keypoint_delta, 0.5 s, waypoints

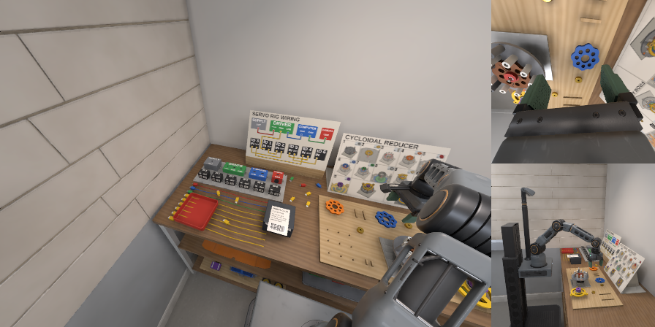R 584 553 361, 0 100 0, 3 0 100, 84. Base. Head 18 42. Camera 697, 0 67 74, 100 0 0

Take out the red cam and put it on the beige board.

R500482382491500552510501446 B500500500
